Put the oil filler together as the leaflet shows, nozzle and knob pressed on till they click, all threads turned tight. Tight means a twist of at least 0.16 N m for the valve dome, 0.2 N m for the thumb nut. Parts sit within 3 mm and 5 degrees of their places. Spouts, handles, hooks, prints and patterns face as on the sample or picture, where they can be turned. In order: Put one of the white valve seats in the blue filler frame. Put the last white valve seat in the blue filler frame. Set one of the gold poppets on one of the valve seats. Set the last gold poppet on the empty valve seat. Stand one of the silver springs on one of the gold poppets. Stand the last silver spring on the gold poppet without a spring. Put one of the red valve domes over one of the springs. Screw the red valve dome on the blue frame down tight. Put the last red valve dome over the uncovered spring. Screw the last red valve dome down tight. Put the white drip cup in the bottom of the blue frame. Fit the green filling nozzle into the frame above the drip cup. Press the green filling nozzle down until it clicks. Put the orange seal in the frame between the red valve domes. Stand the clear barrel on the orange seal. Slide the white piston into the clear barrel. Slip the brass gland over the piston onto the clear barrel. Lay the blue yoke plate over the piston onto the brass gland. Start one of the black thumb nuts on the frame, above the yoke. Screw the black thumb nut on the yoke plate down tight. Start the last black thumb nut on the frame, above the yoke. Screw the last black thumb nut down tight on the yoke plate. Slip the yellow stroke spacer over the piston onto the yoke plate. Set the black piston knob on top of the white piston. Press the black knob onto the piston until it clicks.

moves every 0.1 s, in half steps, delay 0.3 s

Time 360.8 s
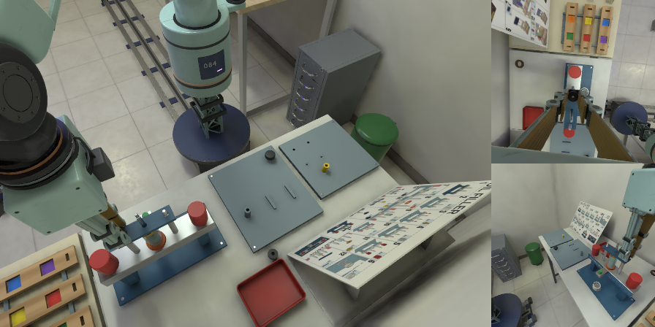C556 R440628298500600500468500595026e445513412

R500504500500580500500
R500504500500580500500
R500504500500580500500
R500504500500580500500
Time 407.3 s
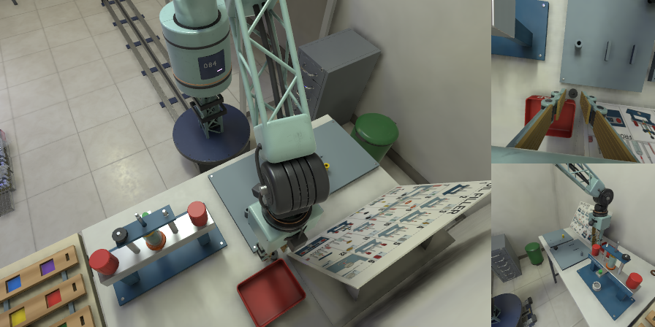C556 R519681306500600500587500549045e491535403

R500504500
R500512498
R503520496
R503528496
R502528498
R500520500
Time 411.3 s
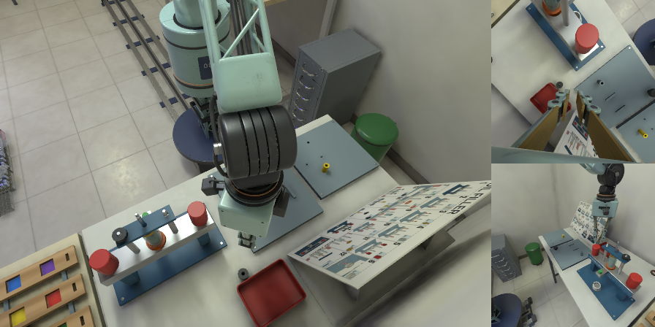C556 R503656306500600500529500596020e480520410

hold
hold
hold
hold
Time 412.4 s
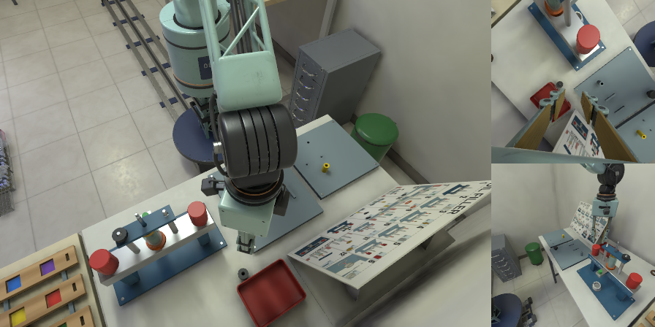C556 R503655306500600500526500596045e480520410

R496510487500470500500
R498512488500466500500
R498512488500466500500
R497514490500464500500
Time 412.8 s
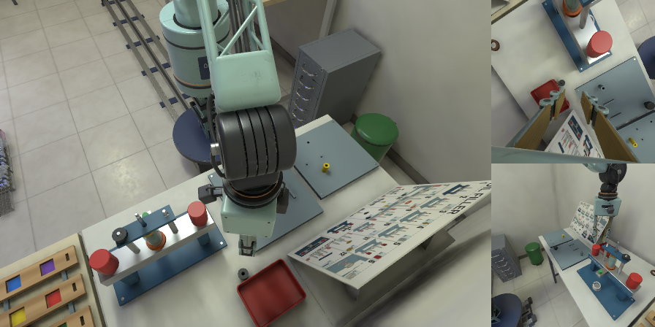C556 R502655304500600500506500600045e480521409

R497512492500464500500
R497512492498464500500
R497512492498464500500
R499512492500464500500
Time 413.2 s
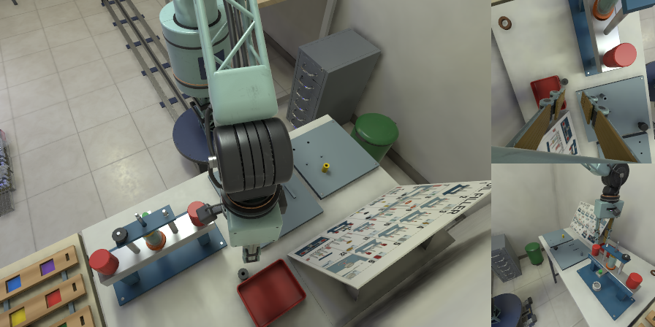C556 R502658302500600500479500598045e480524407

R499512492500462500500
R499512494500462500500
R497510494500464500500
R497510494500464500500
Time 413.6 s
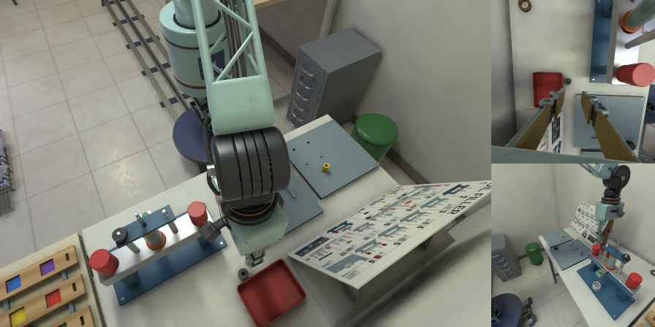C556 R501660300500600500455500589045e480526406

R499512494498464500500
R499510494498464500500
R499510494500464500500
R497512494500464500500
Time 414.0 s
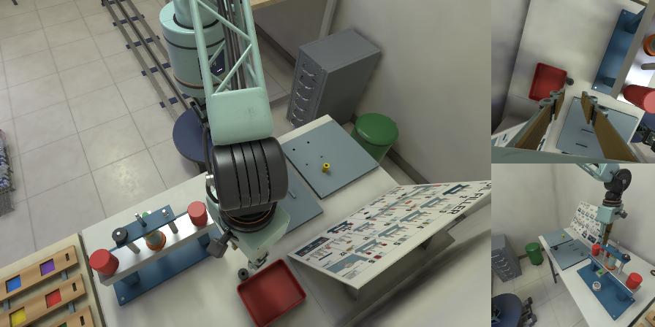C556 R501663299500600500429500570045e479529404

R499512494500464500500
R499512496500464500500
R499512494500464500500
R497510494498464500500
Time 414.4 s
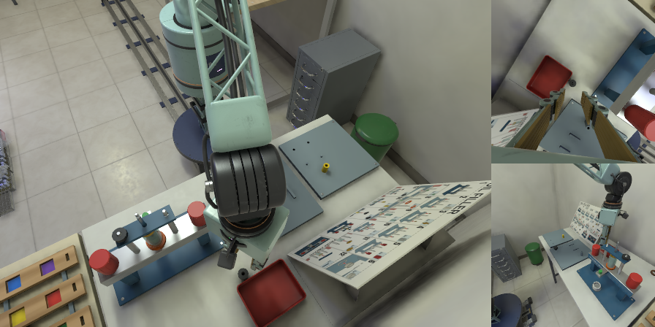C556 R501665297500600500412500547045e479531402

R497512494498464500500
R499512496500462500500
R499512494500462500500
R499512494500464500500
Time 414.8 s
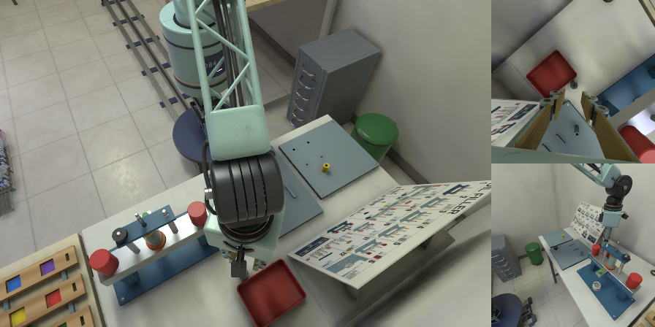C556 R500668296500600500402500521045e479533401

R497514495500464500500
R499516496500464500500
R499516494498464500500
R499516494498464500500
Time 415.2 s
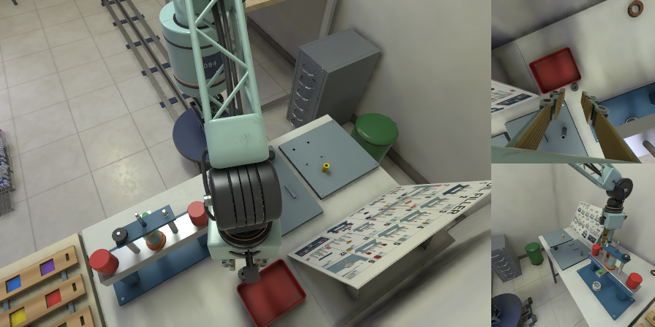C556 R500670295500600500400500495045e479535400

R497516495500466500500
R499516496500470500500
R499518496500474500500
R498518498500476500500
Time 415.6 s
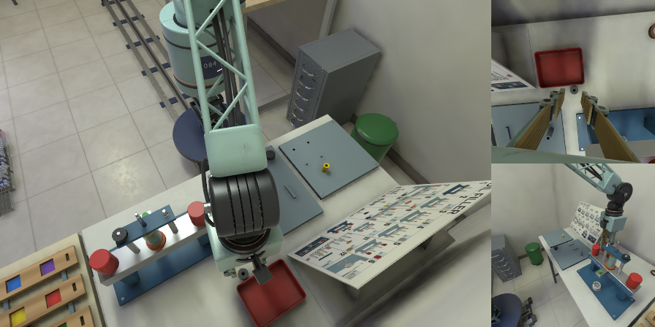C556 R499674293500600500407500464045e479539398

R500516498500482500500
R500514500498488500500
R500514500498494500500
R500512500
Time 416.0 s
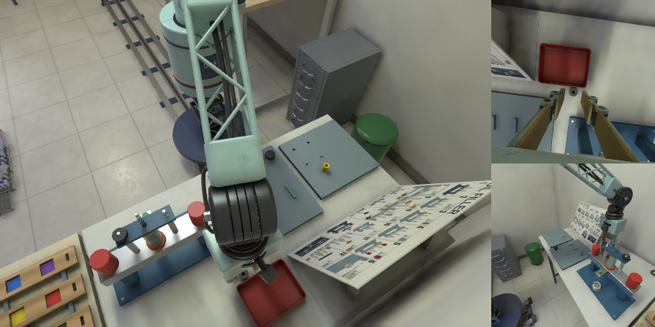C556 R499678293500600501414500449045e479541397

R500508500
hold
R500500500
hold
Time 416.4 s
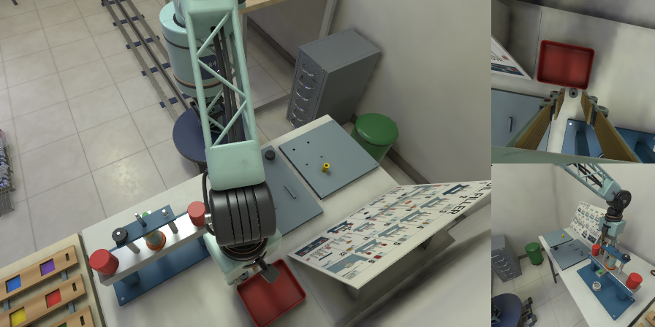C556 R499681293500600500416500445045e479542396

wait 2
R500506500
R498516500
R498526500
R500530500
R500526500
